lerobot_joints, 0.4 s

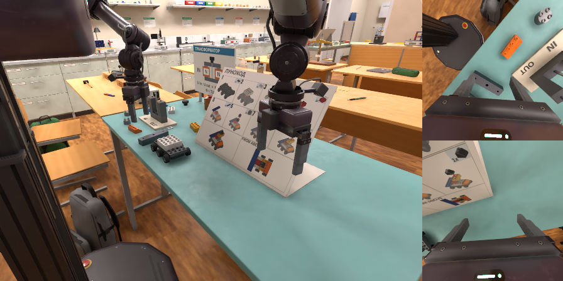R joints 86 58 -107 98 -70 -5 130, 457 -304 133, 0 0 -100, 0 -100 0, 110. L joints 71 71 -111 133 -63 -31 104, 252 244 95, 0 0 -100, 67 74 0, 79. Torso joints 792. Base. Camera 119 -656 402, 39 81 -44, 90 -44 -2
{"right_j1.pos": 86.4, "right_j2.pos": 58.3, "right_j3.pos": -107.1, "right_j4.pos": 98.3, "right_j5.pos": -70.2, "right_j6.pos": -4.7, "right_j7.pos": 129.5, "right_grip.pos": 100, "left_j1.pos": 71.1, "left_j2.pos": 71.2, "left_j3.pos": -111.1, "left_j4.pos": 133.4, "left_j5.pos": -63.5, "left_j6.pos": -30.8, "left_j7.pos": 104.0, "left_grip.pos": 71, "t1.pos": 791.8, "forward.pos": 0.0, "left.pos": 0.0, "turn_left.pos": 0.0}

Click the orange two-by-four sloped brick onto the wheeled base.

{"right_j1.pos": 86.4, "right_j2.pos": 58.2, "right_j3.pos": -107.1, "right_j4.pos": 98.2, "right_j5.pos": -70.2, "right_j6.pos": -4.7, "right_j7.pos": 129.5, "right_grip.pos": 100, "left_j1.pos": 67.3, "left_j2.pos": 85.1, "left_j3.pos": -109.2, "left_j4.pos": 132.9, "left_j5.pos": -58.0, "left_j6.pos": -28.7, "left_j7.pos": 125.4, "left_grip.pos": 71, "t1.pos": 791.8, "forward.pos": -0.1, "left.pos": 0.0, "turn_left.pos": 0.0}
